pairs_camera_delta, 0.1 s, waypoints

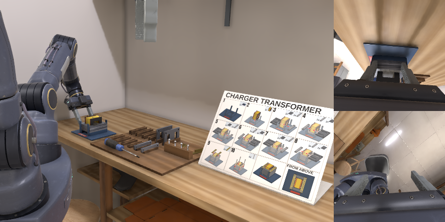R -40 -141 599, -3 97 24, 20 25 -95, 110. L -383 46 1561, 40 90 -17, 67 -16 72, 60. Base. Camera 493, 3 -97 -25

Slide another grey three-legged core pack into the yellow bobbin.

R: position x=+0 y=+0 z=+0 rotation rx=+0.1 ry=+0.0 rz=+0.0 | L: position x=-3 y=-7 z=+1 rotation rx=+0.2 ry=+0.2 rz=+0.1 grip=+40 | base forward=+0 left=+0 turn_left=+0.0
